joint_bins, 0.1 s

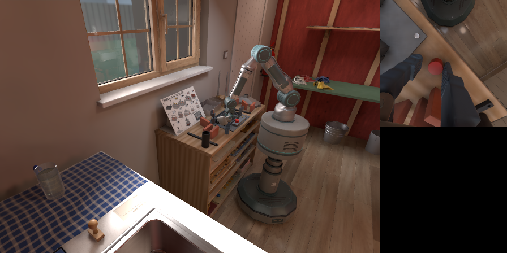R joints -93 35 124 1 20 13, 9 443 19, -1 1 -100, -98 19 1, 46. Torso joints 170. Base. Camera -1338 847 822, 87 -7 -48, -8 -100 1

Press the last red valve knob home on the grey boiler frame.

128 128 128 128 128 127 18 128 128 128 128
